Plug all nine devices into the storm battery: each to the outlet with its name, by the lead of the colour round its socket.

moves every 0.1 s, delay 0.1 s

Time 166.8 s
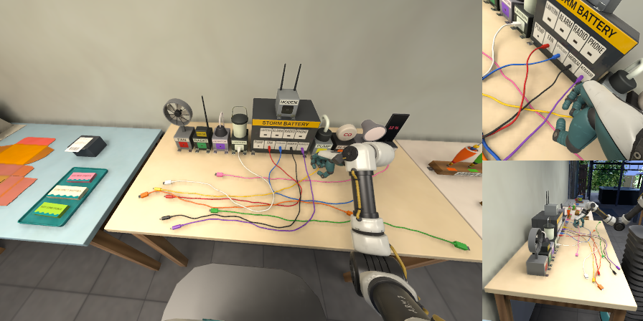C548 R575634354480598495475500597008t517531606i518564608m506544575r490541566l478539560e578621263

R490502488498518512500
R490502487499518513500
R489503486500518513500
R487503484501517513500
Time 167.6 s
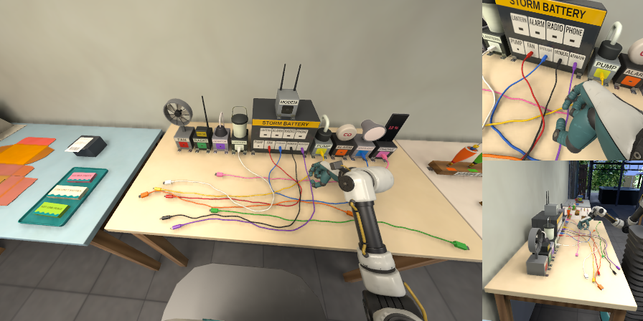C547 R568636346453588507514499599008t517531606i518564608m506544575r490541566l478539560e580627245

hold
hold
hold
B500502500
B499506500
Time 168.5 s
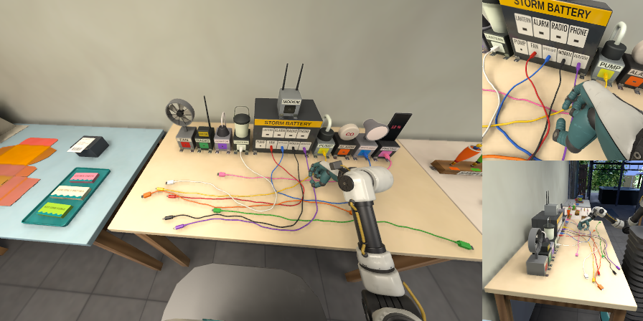C547 R567636346453588507514500599008t517531606i518564608m506544575r490541566l478539560e578627245

B495540501
B495546501
B494551501
B494555501
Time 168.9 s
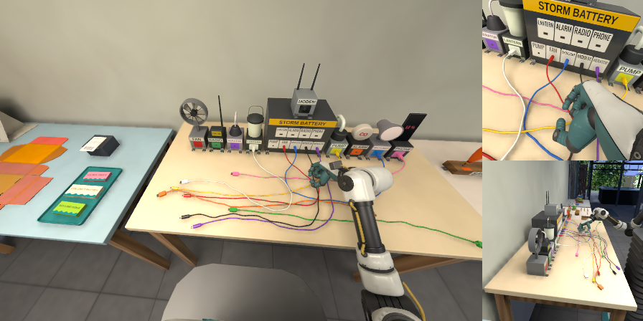C548 R567636346453588507514499599008t517531606i518564608m506544575r490541566l478539560e579627245

B493559501
B493564502
B492567502
B492569502
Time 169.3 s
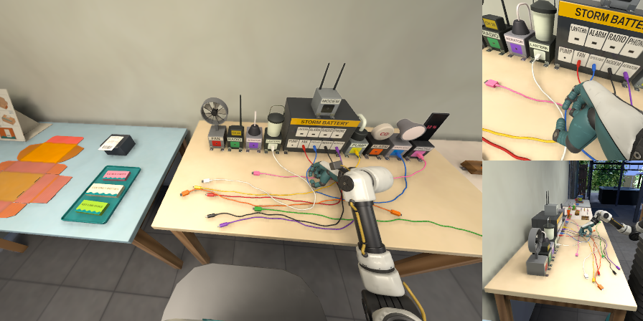C548 R567636346453588507514500599008t517531606i518564608m506544575r490541566l478539560e579627245

B492571501
B492572501
B492571502
B492571502
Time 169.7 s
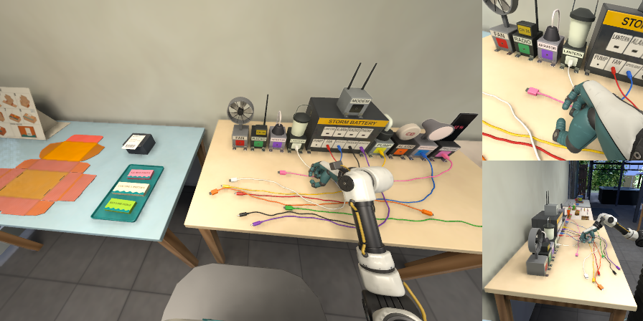C548 R567636346454588507514499599008t517531606i518564608m506544575r490541566l478539560e580627245

B492570502
B492568501
B492565501
B493562501
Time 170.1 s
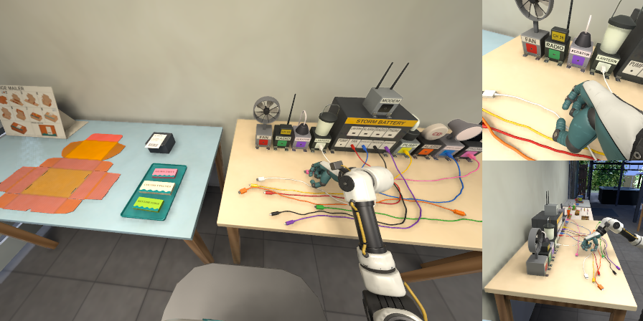C548 R568636346454588507514500599008t517531606i518564608m506544575r490541566l478539560e581627245

B493558502
B494554502
B494548501
B495543501
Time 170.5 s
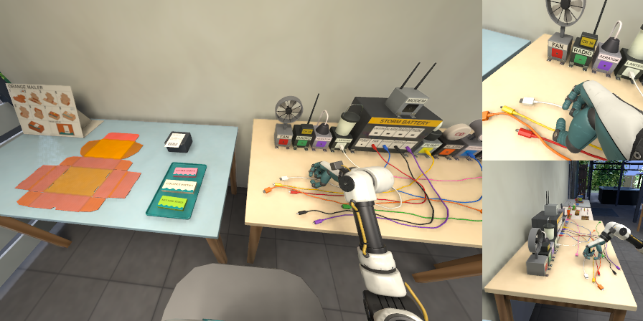C548 R568636346454588507514500599008t517531606i518564608m506544575r490541566l478539560e581627245

B496536501
B497530501
B497523500
B498516500
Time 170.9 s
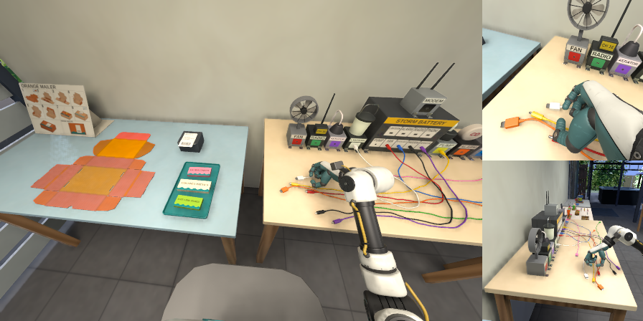C547 R568636346454588507514500599008t517531606i518564608m506544575r490541566l478539560e582627245

B499509500
hold
hold
hold
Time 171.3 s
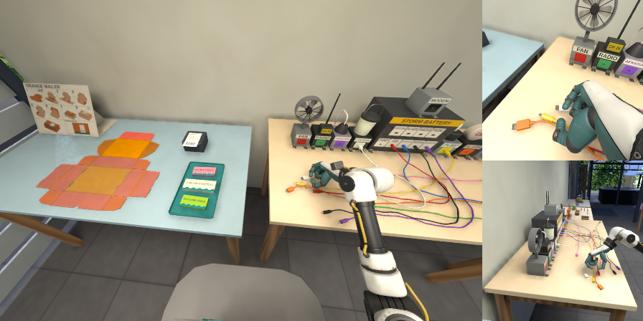C548 R568636346454588507514500599008t517531606i518564608m506544575r490541566l478539560e581627244

hold
hold
hold
hold
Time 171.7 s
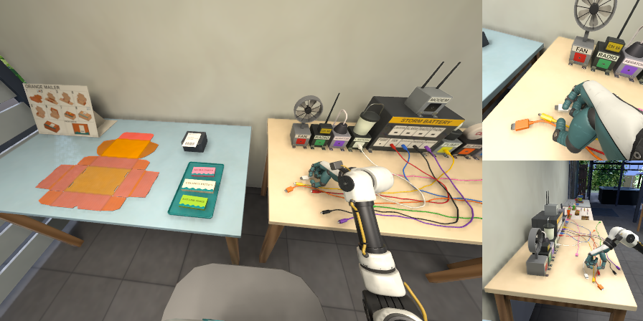C548 R567636346453588507514499599008t517531606i518564608m506544575r490541566l478539560e580627245

hold
hold
R490508502500501500500
R482517505500502500500
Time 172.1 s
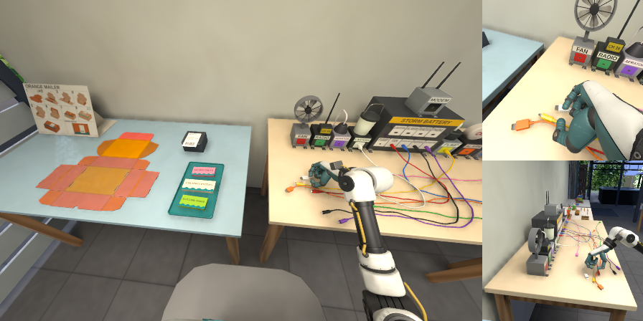C548 R568636346454588507514499599008t517531606i518564608m506544575r490541566l478539560e580627245

R480524505499502500500
R487524504499502499500
R494522501
R498516500
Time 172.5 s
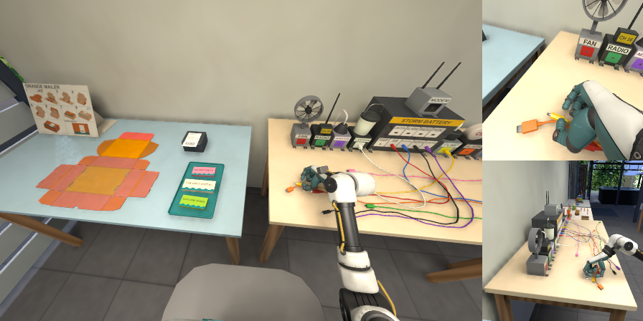C548 R562646348454588507517501599008t517531606i518564608m506544575r490541566l478539560e569632246

R499508499
hold
R499503499
R499503499t500505500i500496500
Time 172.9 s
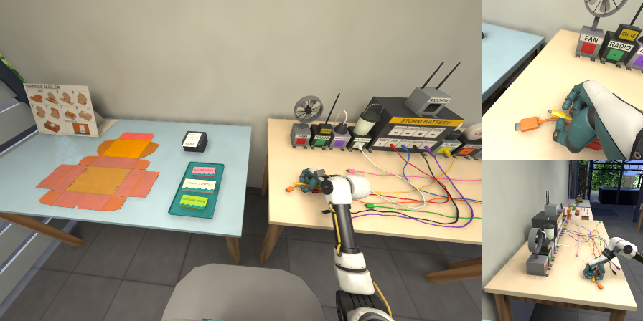C547 R562648348454589509517499599008t517531606i518564607m506544575r490541566l478539560e567633245

hold
Ri500496501
R499503499499500501500i500496500
Rt500501500i500498500
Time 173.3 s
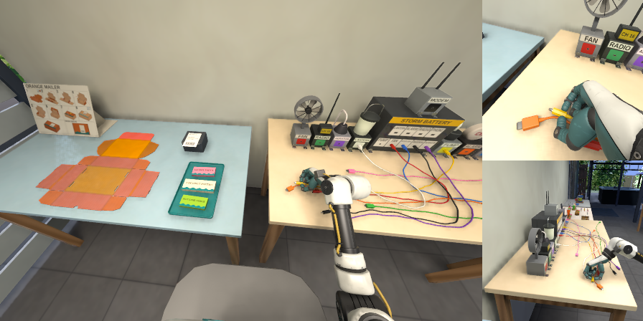C547 R562648348454589509517499599002t517535607i518560608m506544575r490541566l478539560e567633245

Rt500502500i499501500
Rt500502498i500496498m500500499l501500499
Rt502510494i502489495m500500497r500500498l501500497
Rt503516489i504483490r500500497
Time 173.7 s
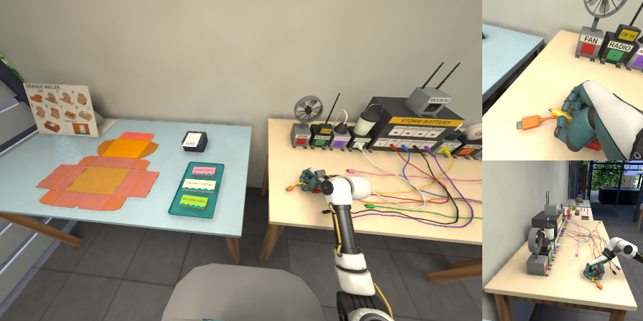C547 R562648348454588509517498599001t517535606i518559607m506544574r490541566l479539559e567633245

Rt503519487i504481488m500500497r500500497l501500497
Rt502520487m500500497r500500497l501500497
R499503498m500500497r500500497
Ri504481488m500500497r500500497l500500498
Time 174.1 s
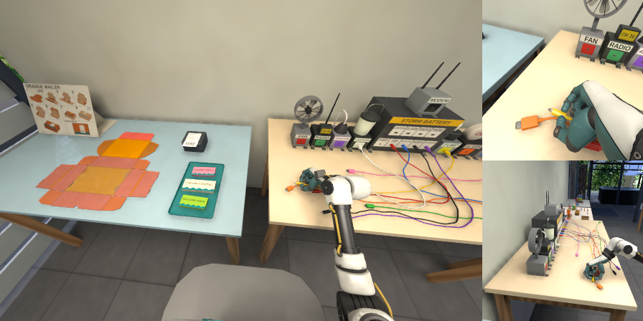C547 R562648348454588509517498599001t518535607i519558607m506544570r490540562l479539555e567633245

Rm500500497r500500497l500500498
hold
Rt502521486i504481487m500500497r500501497l500501498
hold
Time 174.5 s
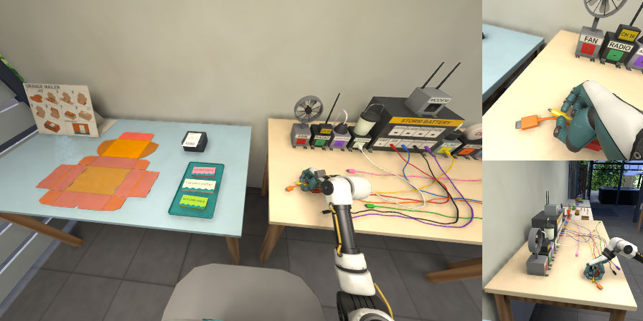C547 R562648348454588509517499599001t518535607i519557608m506544567r490540559l479539553e567633245

Rm500500497
hold
Rm500501498r500501499l500501499
hold
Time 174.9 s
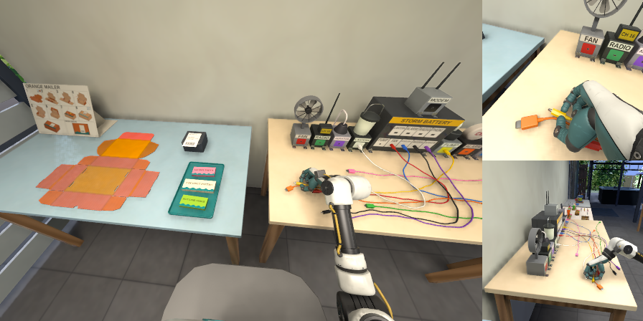C547 R562648348454588509517499599001t518535607i519557608m506544564r490541557l479540552e567633245

hold
R500489499499503500500r499502499l500501500
R502476500499507500500
R507471505499513501500t502520487i504482488m500500499
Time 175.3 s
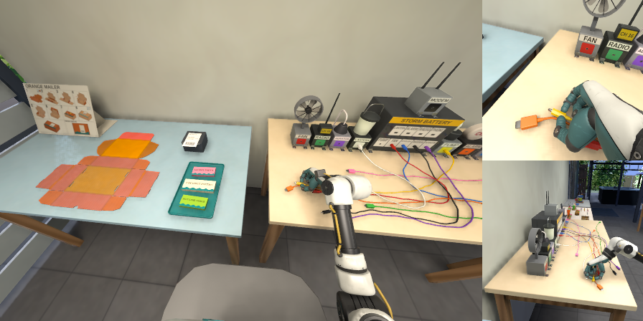C548 R562646348454588509519499598001t518535607i519557608m506545563r490543556l478542551e567633245

R512477508499518500500t501515491i503486492l500500499
R514486510500521500500t500511494i502490495m500500498r500500499
R514491509500522500500m500500499
R514495509500522500500
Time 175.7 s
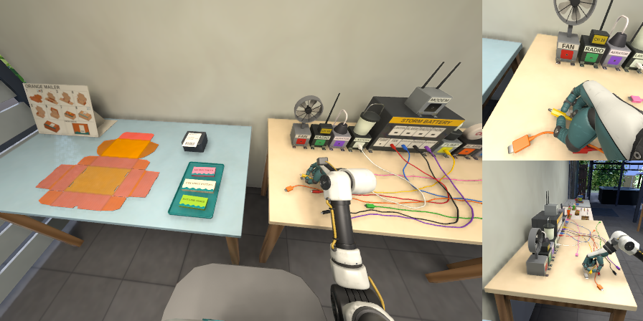C548 R567639351457588520541500591001t518535607i518557608m506545562r490543555l478542550e565633248

R514496508500521500500m500500501
R513496509500521499500t501511493i502489493r500500501l501500501
R512496508500521499500t501511494i502489494
R511497508500522499500t501511493
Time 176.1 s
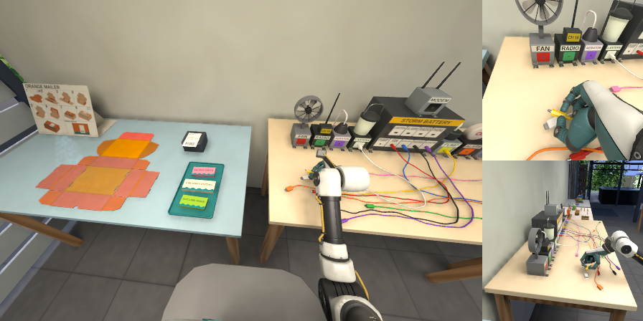C548 R573638355464588530565500576001t518535607i520557608m506545562r490543556l478542550e558633252

R511497508500522500500t501511494
R511497508500522500500t501510494
R511496508500521500500
R512496508500521499500
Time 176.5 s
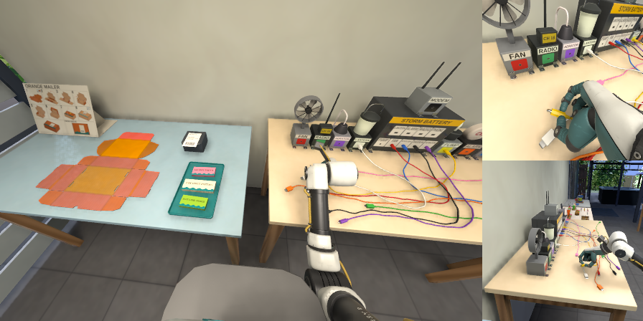C548 R578637359474588539584501554001t518535607i521557609m506545562r490543556l478542551e551633257

R512497508500521499500
R512497509500522499500
R512497509500522500500
R513496510500522500500
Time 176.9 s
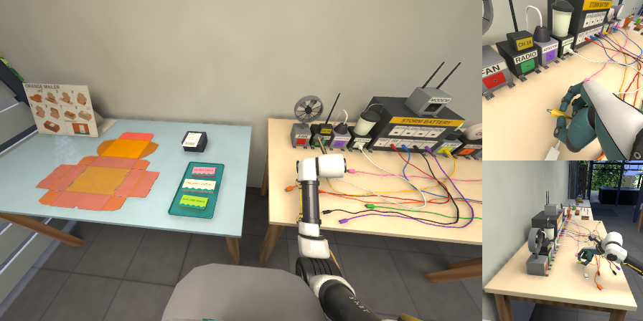C548 R584637362487588545596500528001t518535607i521557609m506545562r490543556l478542551e546630263

R515496511500521500500
R518495513500521499500
R519496514500520499500t502510494
R514496510500514499500
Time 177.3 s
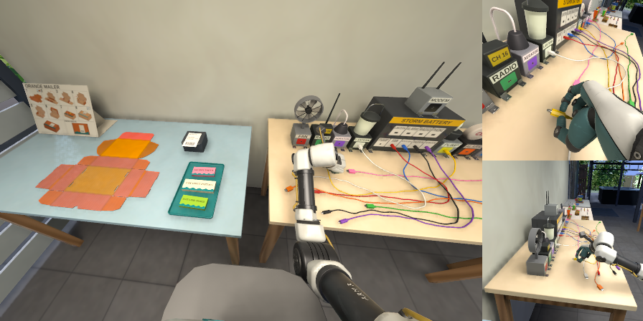C548 R591636367500588547600500500001t518535607i521557609m506545562r490543556l478542551e545626272

R505497503500506500500
hold
hold
hold
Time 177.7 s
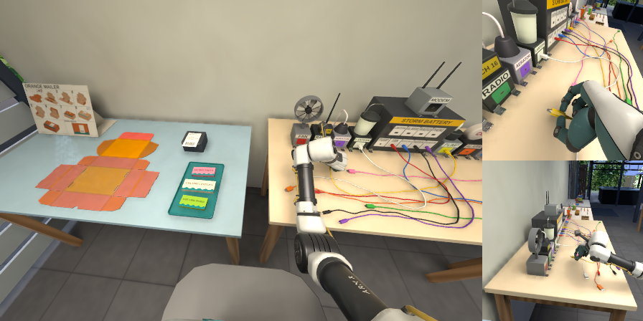C548 R593635369504588547600500491001t518535607i521557609m506545562r490543556l478542551e546623276

R499499500 B501497500
B503490499
Rt503510495 B505478499
B508466498
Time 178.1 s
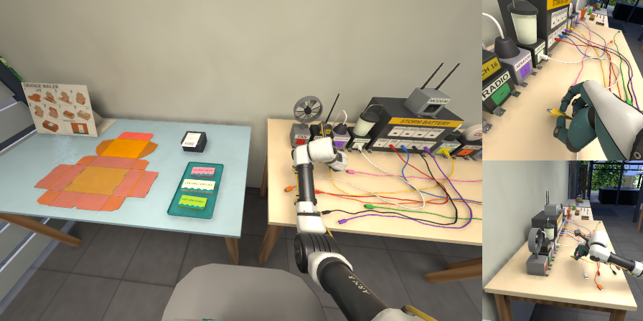C548 R594635369505588547600500491001t518535607i521557609m506545562r490543556l478542551e547623276

B511454497
B514446496
B515440496
B516436496
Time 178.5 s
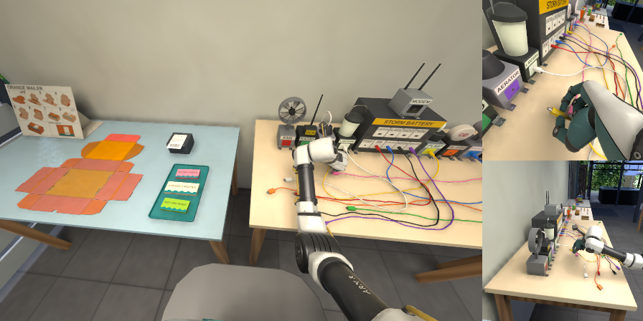C548 R594635369504588547600500491001t520535607i521557609m506545562r490543556l478542551e544623276

B516435496
B516436496
B515439496
R497497499 B514444497
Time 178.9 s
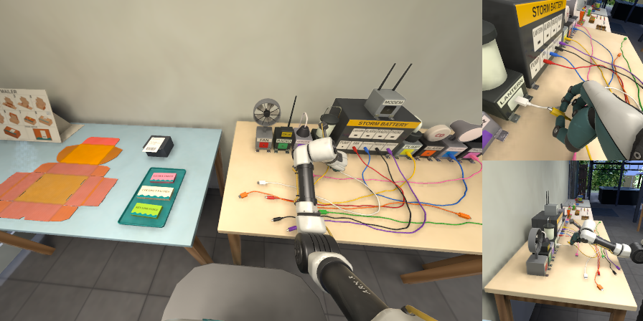C548 R593635369504588547600500491001t520534607i521557609m506545562r490543556l478542551e543623276

B512453497
B510460498
B506472498
B503484499
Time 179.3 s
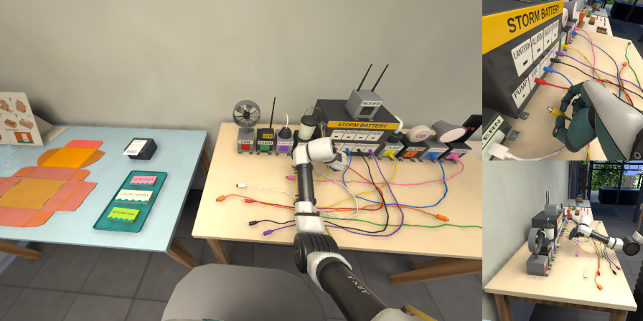C548 R592636369504588546600500491001t520534607i521557609m506545562r490543556l478542551e543623276

hold
hold
hold
hold
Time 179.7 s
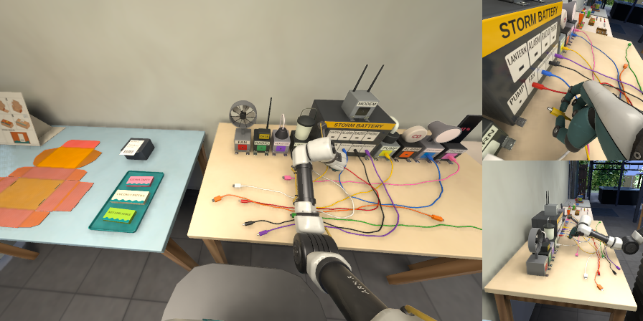C548 R593635369504588547600500491001t520534607i521557609m506545562r490543556l478542551e546623276

hold
hold
hold
hold
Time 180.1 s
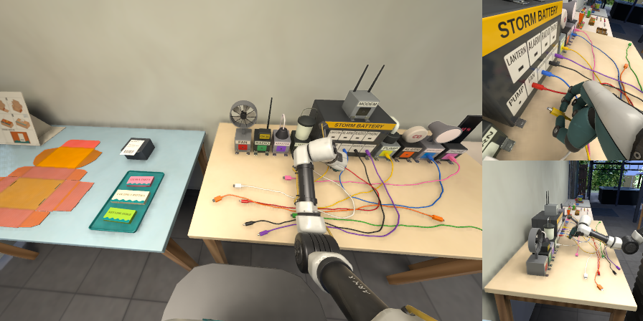C548 R594635369504588546600500491001t520534607i521557609m506545562r490543556l478542551e546623276

hold
hold
hold
hold
hold
